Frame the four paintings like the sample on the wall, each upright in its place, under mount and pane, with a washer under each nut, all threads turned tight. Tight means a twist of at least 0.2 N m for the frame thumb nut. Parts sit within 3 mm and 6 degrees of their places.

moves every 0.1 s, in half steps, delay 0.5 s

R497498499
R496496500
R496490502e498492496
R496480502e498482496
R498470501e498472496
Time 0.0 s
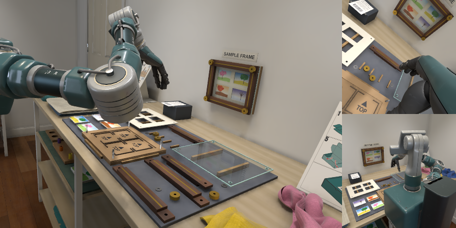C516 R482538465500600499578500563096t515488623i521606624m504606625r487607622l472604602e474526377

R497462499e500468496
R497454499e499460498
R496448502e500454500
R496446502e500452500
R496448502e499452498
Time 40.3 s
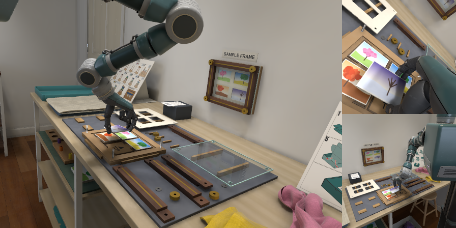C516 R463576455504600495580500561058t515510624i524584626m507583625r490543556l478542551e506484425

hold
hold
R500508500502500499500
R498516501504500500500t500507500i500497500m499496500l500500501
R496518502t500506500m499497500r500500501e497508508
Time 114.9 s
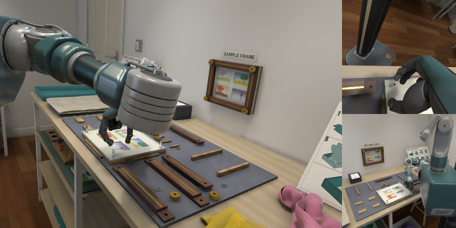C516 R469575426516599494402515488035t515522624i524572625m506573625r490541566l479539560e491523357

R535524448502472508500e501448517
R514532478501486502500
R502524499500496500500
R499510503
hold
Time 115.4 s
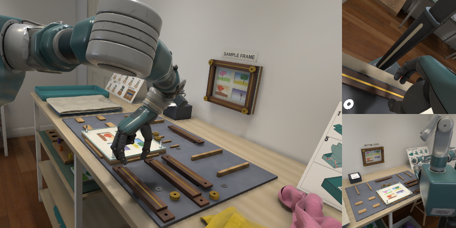C516 R484576402504600500413503450037t515521624i523573626m506573625r490540566l479539560e482497348

hold
hold
hold
R498498505
R497500508
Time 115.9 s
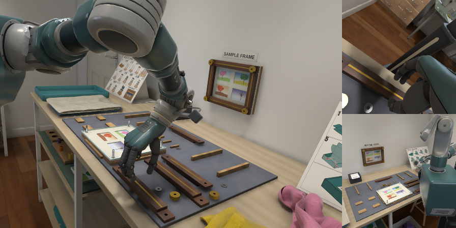C516 R488581395500600501421500439037t515521624i523573626m506573625r490540566l479539560e483491350

hold
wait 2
R497510495
R498522490
R498530490499500498500
R498532492
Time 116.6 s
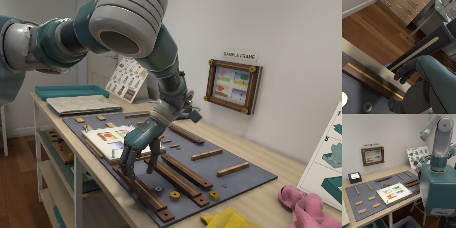C516 R488582396500600500421500439037t515521624i523573626m506573625r490540566l479539560e483491351

R498528496
R498522501
R498512501
R498504501
hold
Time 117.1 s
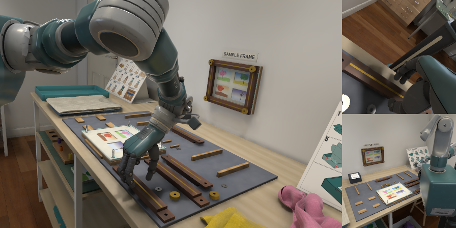C516 R488586394500600500421500439037t515521624i523573626m506573625r490540566l479539560e484492351

hold
Rt500504501i500494500m500495500
hold
Rt500505500i500494500m500495500
Rt500502500i500498500m500499500
Rt500508498i500496499m500496499r500500499l500500499
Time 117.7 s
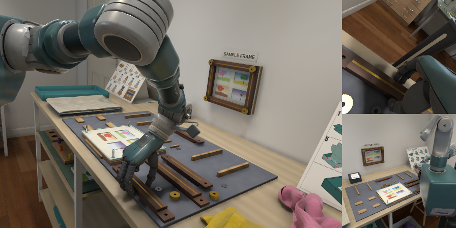C516 R488590393500600500421500439037t515521624i523573626m506573625r490540566l479539560e485494352

Rt501516496i499492498m500493498r500500497l500500497
Rt502522493i499489496m500490496
Rt502520494i499489497r500500497l501500497
Ri499489497r500500497l501500497
Rt502520494m499490497r500500497
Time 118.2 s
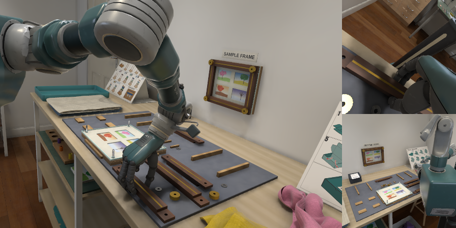C516 R488590393500600500421500439028t515524625i524567626m506568625r490540566l479539560e485494352

Rm499491497r500500497l500500498
Rt502519495r500500497l500500498
R498488501t502517495i498490497l500501498
R498470501m500492497r500501498e489492492
R495446503t502516496i499491498m500493498l500501499e481484487
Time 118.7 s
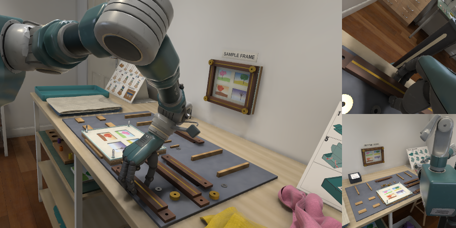C516 R488590393500600500421500439025t515527624i524566625m507567625r490540562l480539555e485494352

R493424508t502515496l500501499e476476487
R477428526i499492498r499501499
R455452555t501513497m499493498l500501499
R438478578498500501500t501512497i499493498m499494498r500501499
R433492587m499495498r500501499
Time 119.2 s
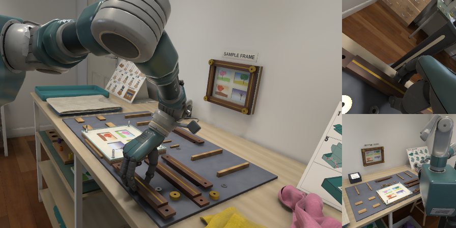C516 R488586393500600500421500439025t515527624i524566625m507567625r490540558l479540552e484493351

R428498587t501511497r500502499
R427500588e564536569
R427500588
R427500590t501515497i499493498m500494498
R427500588t502517496i499492498m500493498
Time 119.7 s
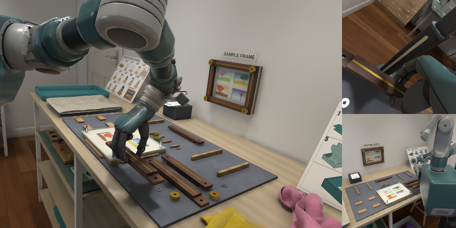C516 R479574405501600500421500439025t515526624i524566625m506567625r490541557l478541551e485489352

R427500590i499491498
R428500587t501516496
R429498584t501514497i499492498m500494498
R439498573t501512497i499494498m500495498
R453498555t501510497m500496498
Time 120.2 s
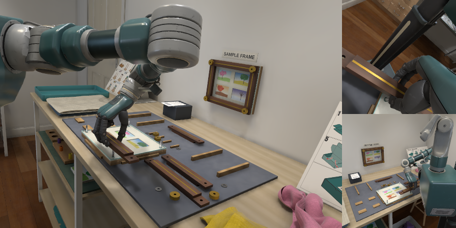C516 R461574427501600499421500439025t515526624i524566625m506566625r490543556l478542551e501497373

R471500532t501508498i499495499
hold
Rt502513497i499493498m500495498
Rt502517496i499491498m499493498
hold
